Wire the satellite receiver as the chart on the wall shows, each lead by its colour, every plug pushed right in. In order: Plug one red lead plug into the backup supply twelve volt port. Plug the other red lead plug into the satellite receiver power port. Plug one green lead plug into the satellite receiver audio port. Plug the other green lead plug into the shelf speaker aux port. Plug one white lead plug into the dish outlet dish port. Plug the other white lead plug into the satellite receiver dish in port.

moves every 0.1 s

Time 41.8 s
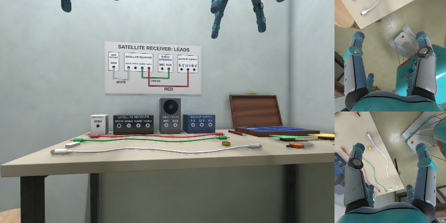C500 R537452329500600501412500452126t500427623i572500623m500572623r428500623e600426305 L462452303500600499588501547126t500573623i573500623m500427623r427500623e429415241 E472501

R500499499 L500499499
B504500496
B513500485
R500499501 L500499501 B524499469
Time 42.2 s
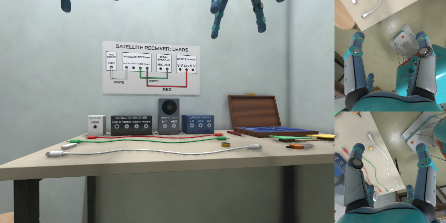C500 R537452329500600501412500452126t500427623i572500623m500572623r428500623e600426305 L462452303500600500588500547126t500573623i573500623m500427623r427500623e429415239 E472501

L501499502 B535498453
R502499501 B545496443
L501500501 B553495438
B557493437
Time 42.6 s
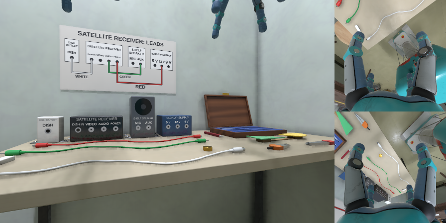C500 R537452329500600501412500452126t500427623i572500623m500572623r428500623e599427305 L463452303500600500588501547126t500573623i573500623m500427623r427500623e430415236 E472501

B558491441
B557490450
B552488460
L500499500 B544487468
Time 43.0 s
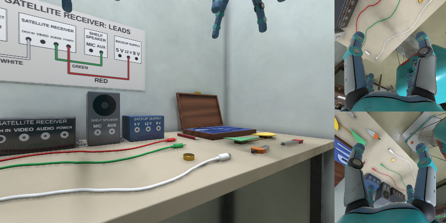C500 R537452329500600501412500452126t500427623i572500623m500572623r428500623e600426304 L463452303500600499588501547126t500573623i573500623m500427623r427500623e430415237 E472501

B534486481
R500498498 B523485495
L500498497 B511484510
R500498497
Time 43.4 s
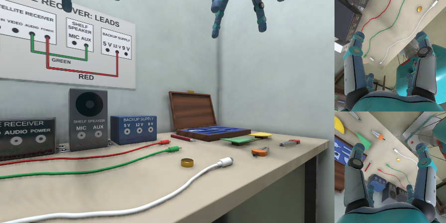C501 R537452329500600500412500452126t500427623i572500623m500572623r428500623e601426303 L463452303500600499588501547126t500573623i573500623m500427623r427500623e429415242 E472501

hold
L501499499
hold
hold
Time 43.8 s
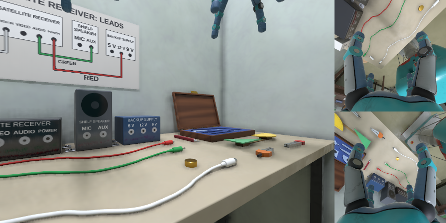C500 R537452329500600501412500452126t500427623i572500623m500572623r428500623e600426305 L462452303500600499588501547126t500573623i573500623m500427623r427500623e429415241 E472501

hold
hold
B500500500 E506505
E527524
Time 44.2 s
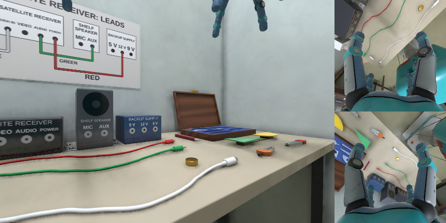C501 R538452329500600501411500454126t500427623i572500623m500572623r428500623e601426303 L463452303500600499589501546126t500573623i573500623m500427623r427500623e429415242 E473501

E556550
E581572
E588578
E571563
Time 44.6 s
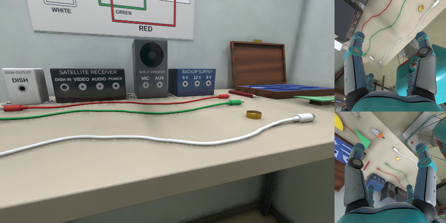C515 R565446314500600501402500480126t500427623i572500623m500572623r428500623e618420273 L486446310499600499598501520126t500573623i573500623m500427623r427500623e436409260 E489515

hold
hold
hold
hold
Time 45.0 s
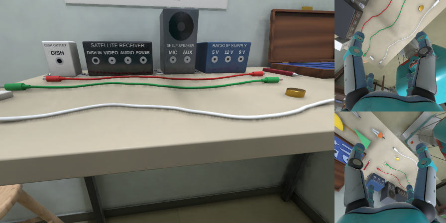C523 R577443304500600501400500494126t500427623i572500623m500572623r428500623e623417255 L498443312499600500600501506126t500573623i573500623m500427623r427500623e441406270 E497523

hold
hold
hold
R499499502t500507500i493500500m500493500r507500500 L493499502501496499500t500492500i492500500m500508500r508500500
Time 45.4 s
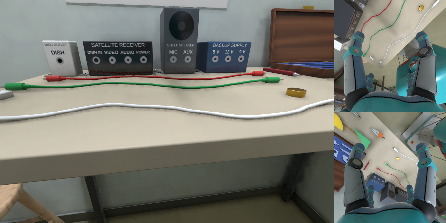C523 R577443304500600501400500494126t500428623i572500623m500572623r428500623e623417255 L498443312500600500600500506126t500573623i573500623m500427623r427500623e441406270 E497523

R498499505500499499500t500512500i488500500m500488500r512500500 L484500506502490499500t500488500i488500500m500512500r512500500
R495499510500497498500t500511500i489500500m500489500r511500500e494500512 L475502511502483498500t500489500i488500500m500511500r512500500
R493501513499496498500t500509499i490500499m500490499r510500499 L471504513503478498500t500491499i489500499m500511499r511500499
R492504518499494497500t500506500i490500500m500490500r510500500 L470506514505475498500t500494500i489500500m500511500r511500500
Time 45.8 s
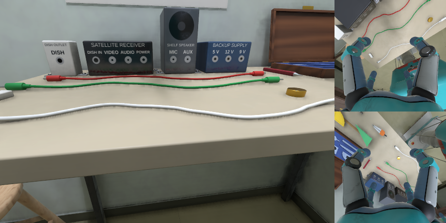C523 R575444309503600499401503489104t500441623i558500623m500558623r442500623e621417260 L487445317502600504594497533104t500559623i558500623m500442623r442500623e433405269 E497523

R491506521499493495500t500505500i489500500m500489500r511500500 L470507512505473498500t500495500i489500500m500511500r511500500
R490509523499492495500t500505500i488500500m500488500r512500500 L472508511505473498500t500495500i488500500m500512500r512500500
R490513524499491495500t500506500i489500500m500489500r511500500e481495518 L474509511505473499500t500494500i488500500m500512500r512500500
R491515523499490494500t500508500i489500500m500489500r511500500e481495516 L475510510505474500500t500492500i488500500m500512500r512500500e483499495
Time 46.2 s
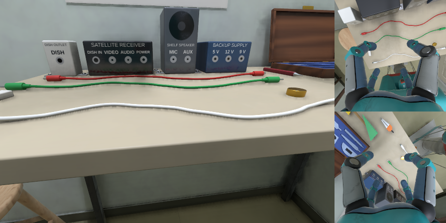C523 R570450320511599498404510476085t500448623i546500623m500546623r454500623e613415267 L475449322500599512573491568084t500552623i544500623m500455623r456500623e423403265 E497523

R491515522500490493500t500508500i488500500m500488500r512500500 L476510509506474500500t500491500i488500500m500512500r512500500e483503499
R490517522500490494500t500509500i488500500m500488500r512500500 L477511509506473501500t500491500i488500500m500512500r512500500e485504501
R491518521500490494500t500508500i488500500m500488500r512500500 L478512508505473501500t500491500i488500500m500512500r512500500e488504502
R492518519500490494500t500510500i488500500m500488500r512500500 L479512508505473501500t500489500i489500500m500511500r511500500e490504502
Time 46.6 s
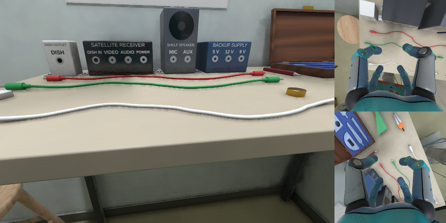C523 R567457329520598500409518463064t500457623i534500624m500534624r466500624e605414275 L465454326494598519545486588063t500543623i533500623m500467623r467500623e417404265 E497523

R492519518501490494500t500512500i494500500m500494500r506500500 L479513507505473502500t500488500i495500500m500506500r505500500e495503502
R492521519501490494500t500512500i495500500m500495500r505500500 L480514507504473503500t500488500i496500500m500504500r504500500e497504504
R492522518501490494500t500509500 L481515507504473503500t500497499i494500498m500505498r505500498e499504506
R492522517501490494500t500507497i486500495m500486495r514500495 L481515507504473504500t500488496i480500492m500520492r520500492
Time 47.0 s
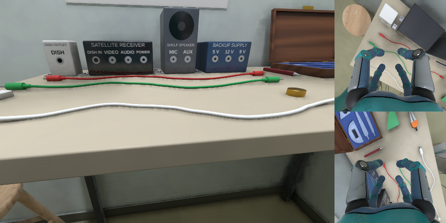C523 R563468338530595505419528448043t500471623i527500623m500527623r473500623e599417282 L455462330480596520502480598042t500531623i525500623m500475623r475500623e415406267 E497523

R493523516501490494500t500503500i499500500m500499500r501500500 L482515506503473504500t500497500i498500500m500502500r502500500e504505508
R494524515501491495500t500507497i490500496m500490496r510500496 L483516506503473504500t500488497i487500495m500513495r513500495e503509512
R493524515502491495500t500515495i483500492m500483492r517500492 L483518507503473505500t500502502i510500504m500490504r490500504
R494525513502490494500t500501500i501500500m500501500r499500500 L484519506502474505500t500501501
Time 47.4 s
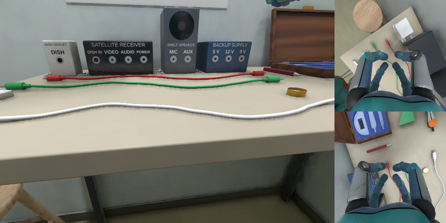C523 R560479345536592511430535438018t500481619i513500618m500513618r487500618e593420288 L447470333466593513464475590028t500523622i518500621m500482621r482500621e417409271 E497523

R495526512502491495500t500496502i509500503m500509503r491500503 L485519505502474505500t500504502
R494526512502492495500t500492504 L485522506501473505500m500495501r495500501e507515517
R495527510502492496500 L486524506500474505500e505519520
R496526508501493496500e496514511 L488525505500477504500i501500500
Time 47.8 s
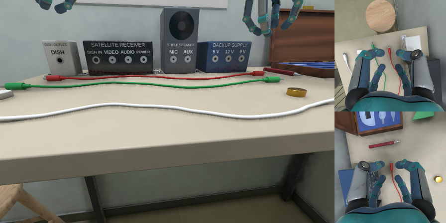C523 R558491350541589518441541430037t500474623i524500623m500524623r476500623e589425293 L440480335457590498434470569038t500526623i525500623m500475623r475500623e420415278 E497523

R497524506501494497500e496513510 L491524503500481504500
R498522505501496498500 L494522502500489503500
R498519504501497499500 L497518501
R499515501 L499509499
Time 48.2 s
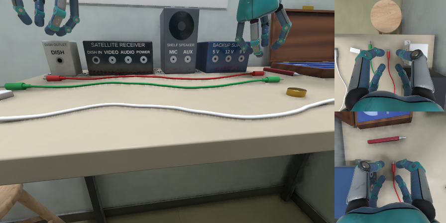C523 R557501353542588522447543427038t500474623i525500623m500525623r475500623e588430296 L438490336455589492427468560038t500526623i526500623m500474623r474500623e422420283 E497523

R500512500
R500508500
R500505500
hold
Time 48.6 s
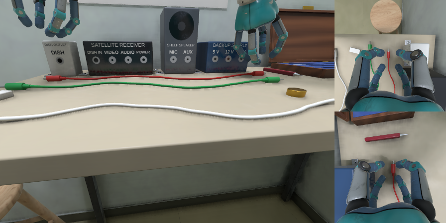C523 R557505353542588522447543427038t500474623i525500623m500525623r475500623e587432298 L438490336455589493427468560038t500526623i526500623m500474623r474500623e422420283 E497523

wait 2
R500499499
hold
R500498498 L500498499
L500497499
R500497499
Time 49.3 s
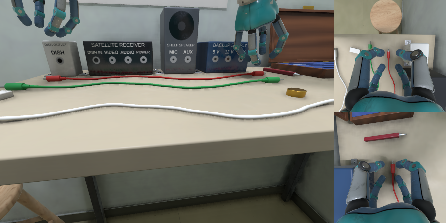C523 R557505353542588522447543427038t500474623i525500623m500525623r475500623e587432298 L438489336455589493427468560038t500526623i526500623m500474623r474500623e422420283 E497523

hold
L500499499
R500499499t500504500i497500500m500497500r503500500
R499500499t500505500i496500500m500496500r504500500
R498502499500500499500t500505500
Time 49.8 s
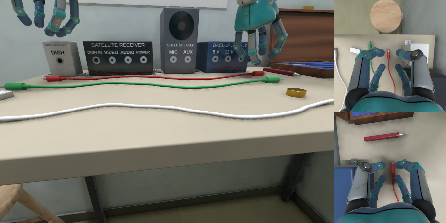C523 R556505353542588522447543427032t500478623i523500623m500523623r477500623e587432298 L438489336455589493427468560038t500526623i526500623m500474623r474500623e422420283 E497523

R498503499t500504500i496500500m500496500r504500500
R498504499t500504499i496500499m500496499r504500499
R499504498t500513494i483500492m500483492r517500492
R499503498500499500500t500504499i496500499m500496499r504500499
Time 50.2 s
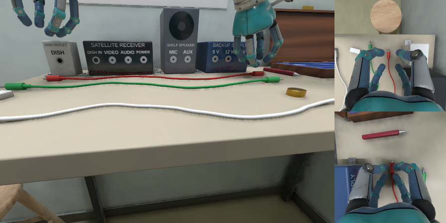C523 R556508352543588522447544427014t500487620i514500620m500514620r486500620e586433299 L438489336455589493427468560038t500526623i526500623m500474623r474500623e422420283 E497523

R499503499t500509496i487500494m500487494r513500494
R499503499t500493503i507500504m500507504r493500504
R499503499
R499503499
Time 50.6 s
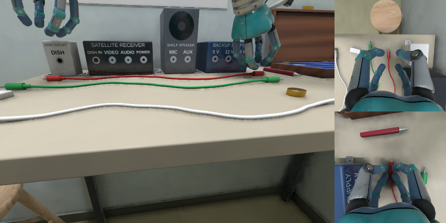C523 R555509352543588522448544427017t500484622i514500621m500514621r486500621e586434299 L438489336455589493427468560038t500526623i526500623m500474623r474500623e422420283 E497523

R500504500
R500504500500500499500
R500503499
R500503499
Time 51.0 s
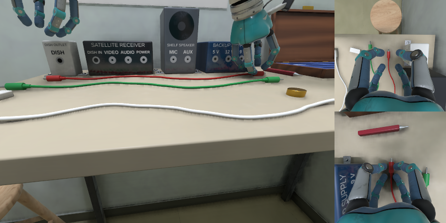C523 R555511352543587522448544427024t500481623i518500623m500518623r482500623e585435300 L438489336455589493427468560038t500526623i526500623m500474623r474500623e422420283 E497523

R500504499
R500504499
R500503499
R500503499
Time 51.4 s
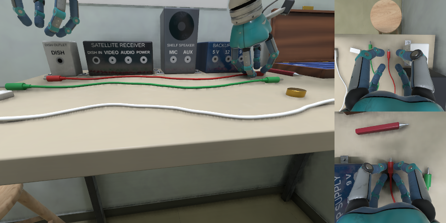C523 R555514352543587522448544427022t500481623i518500623m500517622r482500623e585436300 L438489336455589493427468560038t500526623i526500623m500474623r474500623e422420283 E497523

R500498500m500502501
Rm500503502
Rm500503502
hold
hold
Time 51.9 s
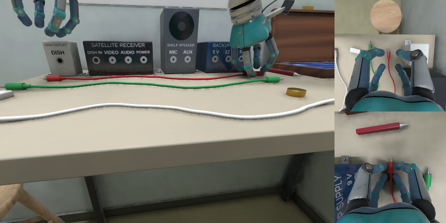C523 R555513352543587522448544427023t500481623i518500623m500518623r482500623e585436300 L438489336455589493427468560038t500526623i526500623m500474623r474500623e422420283 E497523

Rm500503501
Rt500504500i496500500m500496500r504500500
R500500499
R500501499t500504500i496500500m500495500r504500500
Rt500505500i495500500m500495500r505500500
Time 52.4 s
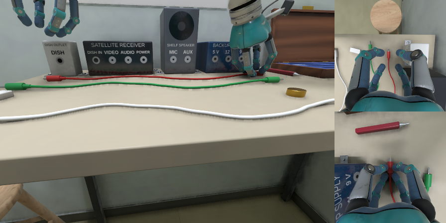C523 R555514352543587522448544427015t500485623i515500623m500513623r485500623e585436300 L438489336455589493427468560038t500526623i526500623m500474623r474500623e422420283 E497523

Rm500496500
R500500499t500504500i495500500m500496500r505500500
Rt500505500i495500500m500501500r499500500
Rt500499500i495500500
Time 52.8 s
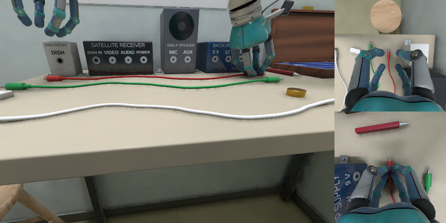C523 R555514352543587522448544427009t500489623i511500623m500511623r487500624e585436301 L438489336455589493427468560038t500526623i526500623m500474623r474500623e422420283 E497523

Rt500503498i496500498m500496498r505500497
R501500500t500506496i491500494m500490495r512500495
Ri491500495
Rm500491496
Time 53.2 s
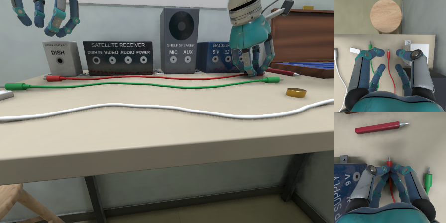C523 R555514352543587522448544427006t500490622i510500623m500509622r488500623e585436301 L438489336455589493427468560038t500526623i526500623m500474623r474500623e422420283 E497523

hold
hold
R501494499i493500496
R500487499500499500500
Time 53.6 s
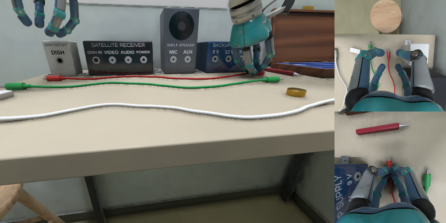C523 R555512352544587522448544427003t500493621i507500622m500509622r490500623e585436300 L438490336455589493427468560038t500526623i526500623m500474623r474500623e422420283 E497523

R499479498500494500500t500503499i494500497m500492496
R498476496499489500500t500504499i493500496m500490495r510500495
R498477496498484499500t500504498i492500495m500489494r511500494
R497480496498481498500t500505497i490500494m500488493r513500493
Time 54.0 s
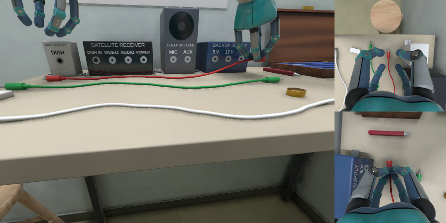C523 R554503351540587528464543417002t500493621i507500621m500509623r490500623e588431297 L438489336455589493427468560038t500526623i526500623m500474623r474500623e422420283 E497523

R496483495499479498500t500506496i489500493m500486492r514500492
R495486494499478498500t500507496i488500493m500485491r515500491
R496490494499478497500t500507496i487500492m500484490r517500490
R496492495499479497500t500508495i486500491m500483489r518500489
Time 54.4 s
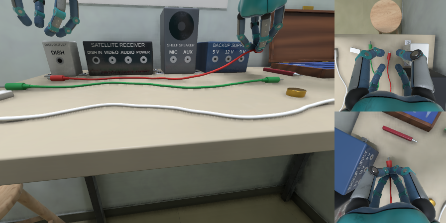C523 R552498349532586539494543410001t500494621i506500621m500509622r490500623e594428293 L438489336455589493427468560038t500526623i526500623m500474623r474500623e422420283 E497523

R495493496499479497500t500509495i485500490m500481488r519500488e509495493
R495494495499479498500t500509494i484500489m500480487r520500487e510495492
R495496495500478498500t500510493i483500488m500479486r521500486
R495498496500478497500t500511493i482500487m500478485r522500485
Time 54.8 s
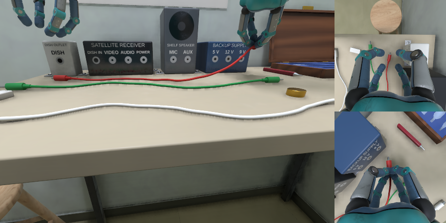C523 R550497348521586547526542413000t500495620i506500621m500508622r490500623e598426290 L438489336455589493427468560038t500526623i526500623m500474623r474500623e422420283 E497523

R495499496500479497500i481500487m500477484r523500484
R495500496500479497500t500512492i480500486m500476483r524500483
R496502497501478498500t500513492i479500485m500475482r525500482
R495503497501478498500t500514491i478500484m500474481r526500481
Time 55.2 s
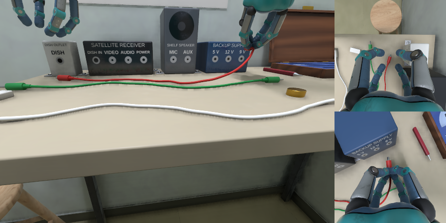C523 R547498347508584553554541427000t500495620i505500621m500508623r490500623e604428288 L438489336455589493427468560038t500526623i526500623m500474623r474500623e422420283 E497523

R495505498501479498500t500514490i477500482m500474479r527500479e510503496
R495507499501479498500t500515489i476500481m500473478r528500478
R495509501502480498500t500516489i475500480m500472477r529500477
R496512503502483498500m500471476
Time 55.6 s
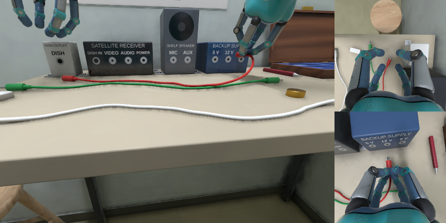C523 R544502347494583555575540448000t500495620i505500621m500508623r490500623e608430287 L438490336455589493427468560038t500526623i526500623m500474623r474500623e422420283 E497523

R497512504501490499500
R498511505500496500500
R499506503t500516488
hold
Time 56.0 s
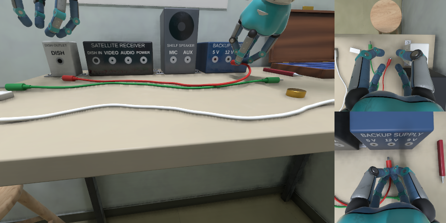C523 R544506349491583555578540453000t500495620i505500621m500508623r490500623e608433289 L438490336455589493427468560038t500526623i526500623m500474623r474500623e422420283 E497523

R500499499
hold
Rt500516489
R500497501501502500500
R501497503501503500500
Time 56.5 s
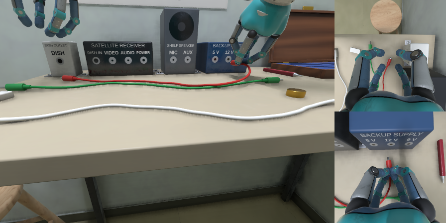C523 R544506349492583555578540452000t500495620i505500621m500508623r490500623e608433289 L438490336455589493427468560038t500526623i526500623m500474623r474500623e422420283 E497523

R500497503501504500500
R500497503501504500500
R500496504501503500500
R501497504501503500500
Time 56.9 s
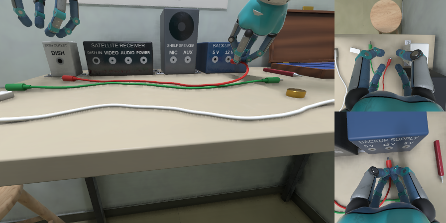C523 R544505351494582557575541448000t500495620i505500621m500508623r490500623e607433290 L438490336455589493427468560038t500526623i526500623m500474623r474500623e422420283 E497523

R500498503501503500500
R500498503
R500497503500502500500
R500498503
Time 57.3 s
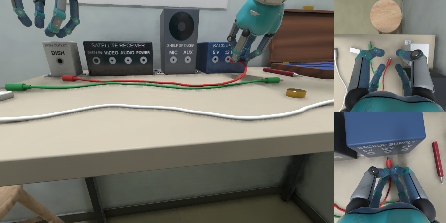C523 R544505352496582558574541446000t500495620i505500621m500508623r490500623e606433291 L438490336455589493427468560038t500526623i526500623m500474623r474500623e422420283 E497523

R499498504
R499498505e496498501
R499498505
R499498504
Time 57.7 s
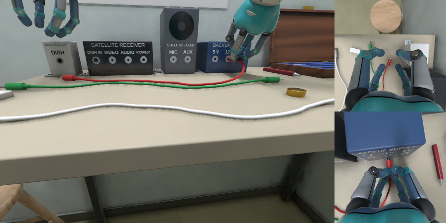C523 R543505355497582557573541445000t500495620i505500621m500508623r491500623e604433291 L438489336455589493427468560038t500526623i526500623m500474623r474500623e422420283 E497523

R500498504
R500498505501500500500
R499498506t500517487i474500477m500470474r531500474
R500498506t500519485i471500473m500467469r534500470
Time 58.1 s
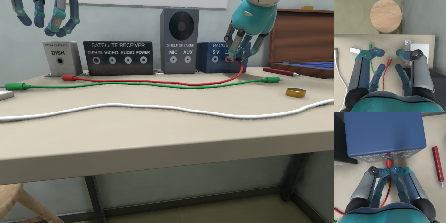C523 R543505357497582558573541446000t500495620i505500621m500508623r490500623e603433292 L438489336455589493427468560038t500526623i526500623m500474623r474500623e422420283 E497523

R500498507502500500500t500522482i468500469m500464465r537500465
R500498508t500523481i467500467m500463462r538500463
R500497510
R500498511t500522481
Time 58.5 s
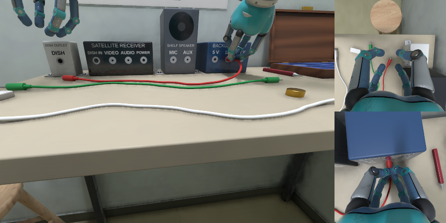C523 R543505358497581558573541446000t500496620i505500620m500508623r490500623e603434293 L438489336455589493427468560038t500526623i526500623m500474623r474500623e422420283 E497523

R500497510
R500497512
R501498501
hold
